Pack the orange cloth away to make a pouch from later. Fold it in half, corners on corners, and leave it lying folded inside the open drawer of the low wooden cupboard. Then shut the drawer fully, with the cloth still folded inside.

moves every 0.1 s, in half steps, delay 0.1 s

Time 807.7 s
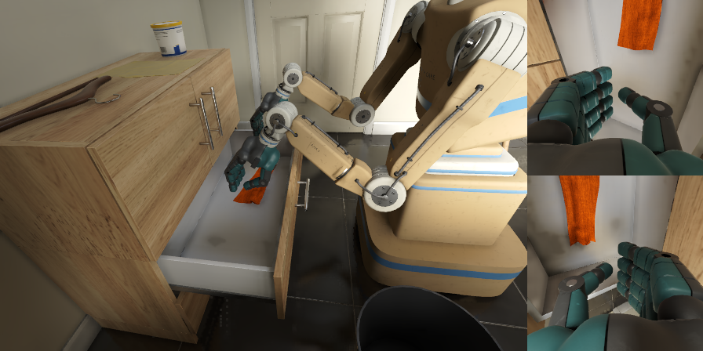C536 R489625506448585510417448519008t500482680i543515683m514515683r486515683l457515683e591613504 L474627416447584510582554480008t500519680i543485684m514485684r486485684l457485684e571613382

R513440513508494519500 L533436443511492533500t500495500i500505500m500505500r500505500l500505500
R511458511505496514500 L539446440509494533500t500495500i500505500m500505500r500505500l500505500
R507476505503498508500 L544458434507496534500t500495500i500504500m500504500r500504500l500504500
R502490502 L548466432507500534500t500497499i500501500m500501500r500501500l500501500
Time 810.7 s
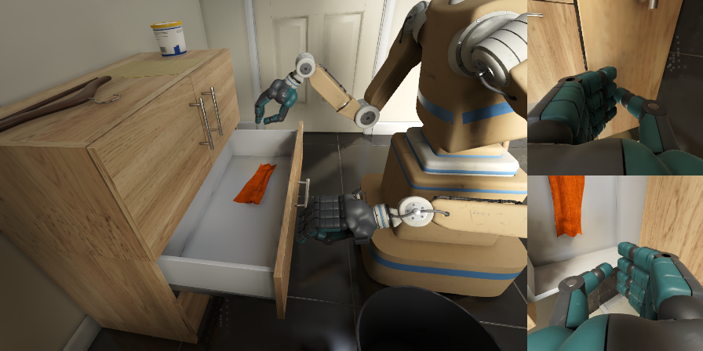C536 R491613509437577511424436514008t500482680i543515683m514515683r486515683l457515683e596615505 L520639372408534517534594494000t500511680i543492684m514492684r486492684l457492684e658598336

L457494508
L455494508
L439496513
L417496519
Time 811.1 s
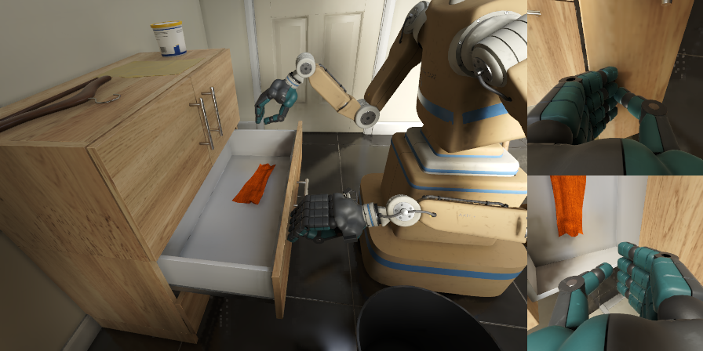C536 R491613509437577511424436514008t500482680i543515683m514515683r486515683l457515683e596615504 L514638373408534517534594494000t500511680i543494683m514494683r486494683l457494683e651602336

L404496524
L398496529
R502496500 L396494531
L396492531
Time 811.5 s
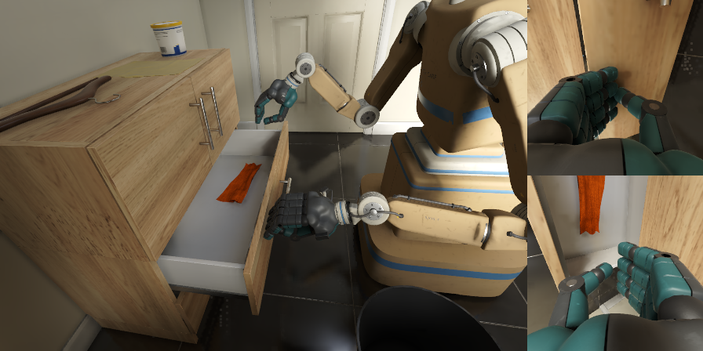C536 R491613509437577511424436514008t500482680i543515683m514515683r486515683l457515683e596615505 L495639377408535516534594494000t500511680i543494683m514494683r486494683l457494683e634610340

L396490531
L396490533
R502498502 L396490533t500499499
L398488533m500498501r500498501
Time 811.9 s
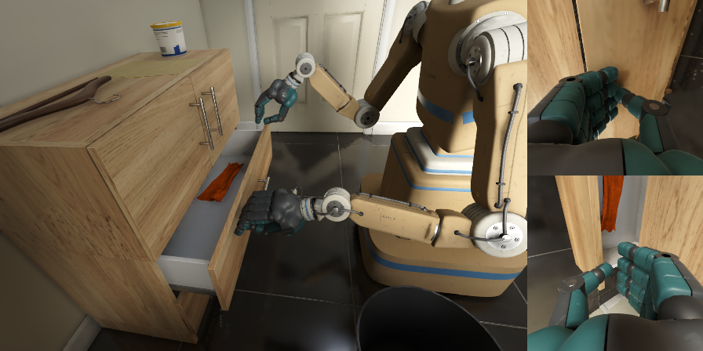C536 R491613509437577511424436514008t500482680i543515683m514515683r486515683l457515683e596615504 L474639382408535516535594494000t500511680i543495682m514495682r486495682l457495682e614616347

L402488531i500499501l500499501
L410488530t500498499
L426488527
L446488521
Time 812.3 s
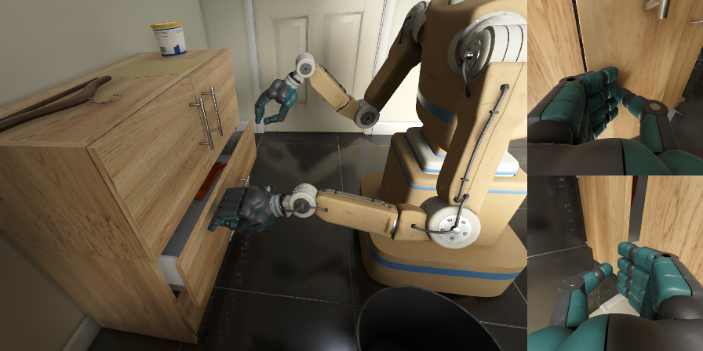C536 R491613509437577511424436514008t500482680i543515683m514515683r486515683l457515683e596615504 L455639387408535516535594494000t500512680i543495682m514495682r486495682l457495682e595616355

L469488515
Lm500497501
L493490507r500497501
hold
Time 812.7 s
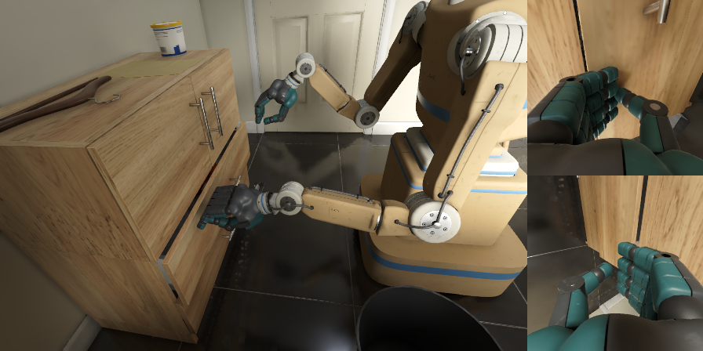C536 R491613509437577511424436514008t500482680i543515683m514515683r486515683l457515683e596615504 L448639389408535516535594494000t500512680i543495682m514495682r486495682l457495682e589616358

L491490507
L487490507
L483490510t500498499
L479490510
L479490510t500499499
L481488510m500496501r500496501
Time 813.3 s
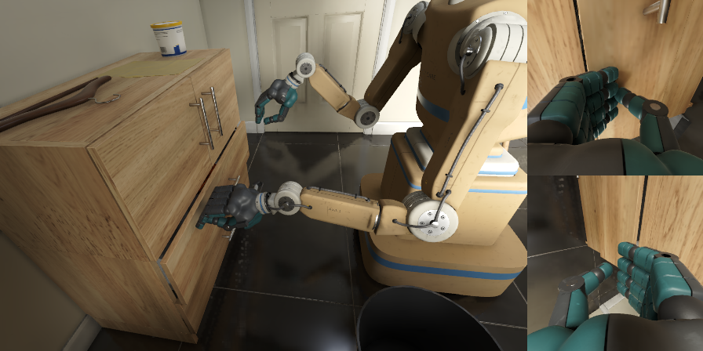C536 R491613509437577511424436514008t500482680i543515683m514515683r486515683l457515683e596615504 L447639389408535516535594494000t500512680i543495682m514495682r486495682l457495682e588615358

L481488510
L479488510
L479488510i500498501l500498501
L479488512
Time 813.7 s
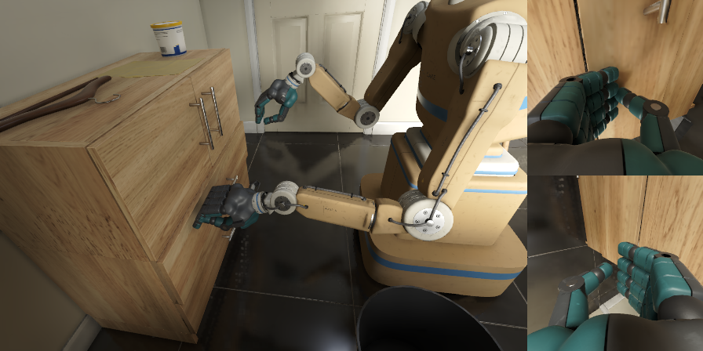C536 R491613509437577511424436514008t500482680i543515683m514515683r486515683l457515683e596615504 L444639390408535516535594494000t500513680i543496682m514496682r486496682l457496682e585615359

L481488512
L481488510
L481488510
L479488510
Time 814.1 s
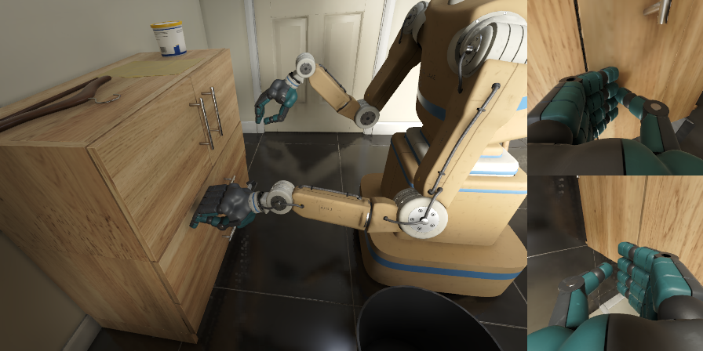C536 R491613509437577511424436514008t500482680i543515683m514515683r486515683l457515683e596615504 L442639390408535516535594494000t500513679i543496682m514496682r486496682l457496682e583614360

L479488512
L477488512
L502496500500500500500m500494502
L502498500r500494502
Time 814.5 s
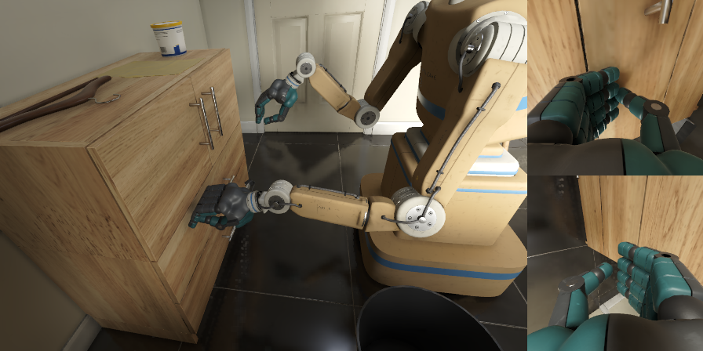C536 R491613509437577511424436513008t500482680i543515683m514515683r486515683l457515683e596615504 L441639390408535516535594494000t500514680i543497681m514497681r486497681l457497681e582614361

hold
hold
R502496500 L496496502
Lm500497501r500497501
L498494502
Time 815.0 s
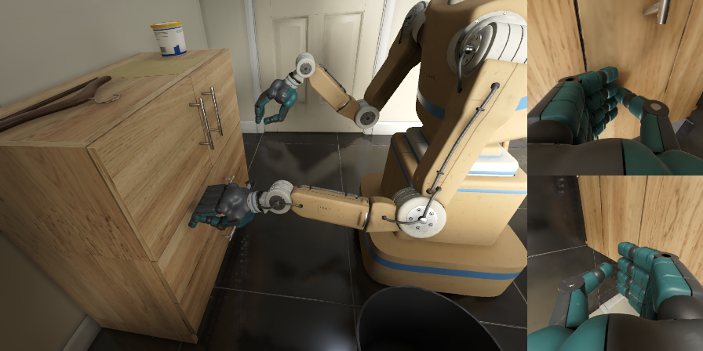C536 R491613509437577511424436514008t500482680i543515683m514515683r486515683l457515683e596615504 L442639390408536516535593494000t500513679i543494682m514494682r486494682l457494682e583614360

L518488496500500498500t500503501i500495502m500493502r500493502l500495502
L545480488499500494500t500513501i500485502m500482502r500482502l500485502
L571474480497500492500t500521501i500480501m500478501r500478501l500480501
R502496500 L582470479497500492500t500520501i500481500m500479500r500479500l500481500
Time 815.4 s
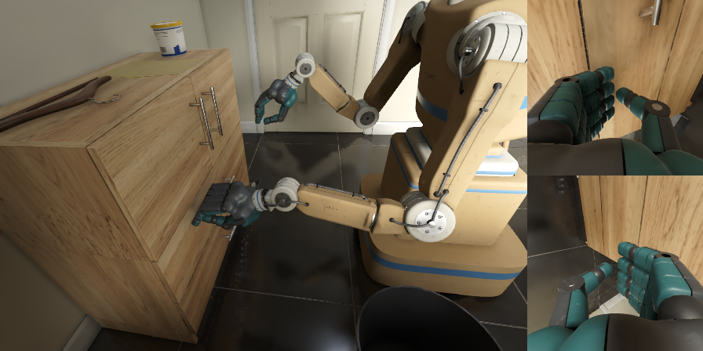C536 R491613509437577511424436514008t500482680i543515683m514515683r486515683l457515683e596615505 L446637389409538516537593494001t500515680i543488684m514488684r486488684l457488684e586614357

L582470479499500490500t500514500m500487499r500487499
L576474479499500490500
L565478482497502492500
L549484488499502494500m500499500r500499500
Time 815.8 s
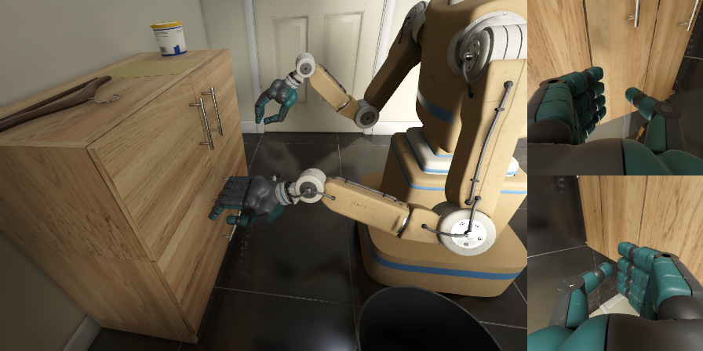C536 R491613509437577511424436514008t500482680i543515683m514515683r486515683l457515683e596615504 L465631384412545515544589492039t500534681i543469684m514469684r486469684l457469684e598613346

L528488494500500496500t500501500
L510494497
L502496500
hold
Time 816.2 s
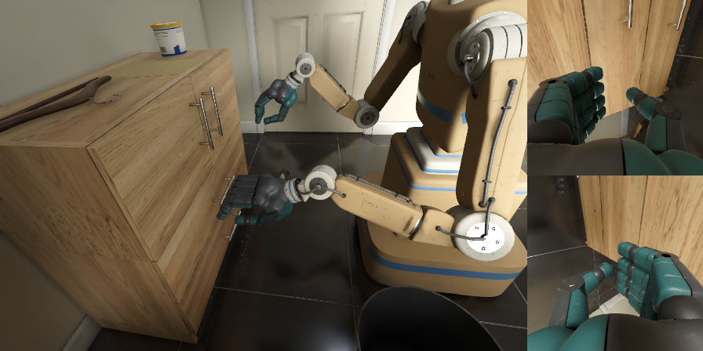C536 R491613509437577511424436514008t500482680i543515683m514515683r486515683l457515683e596615505 L470630383413547515546588492040t500535680i543468684m514468684r486468684l457468684e603611341

hold
hold
hold
hold
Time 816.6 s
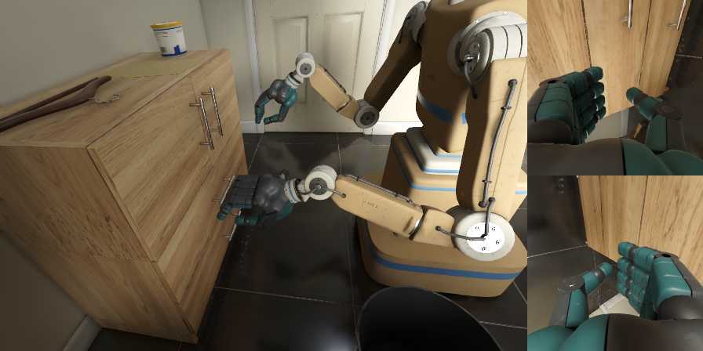C536 R491613509437577511424436514008t500482680i543515683m514515683r486515683l457515683e596615504 L470630383413547515546588492040t500535680i543468684m514468684r486468684l457468684e603611341

hold
hold
hold
hold
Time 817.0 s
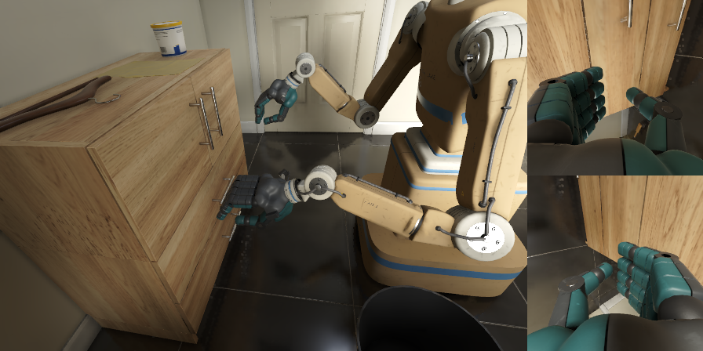C536 R491613509437577511424436514008t500482680i543515683m514515683r486515683l457515683e596615504 L470630383413547515546588492040t500535680i543468684m514468684r486468684l457468684e603611341

done
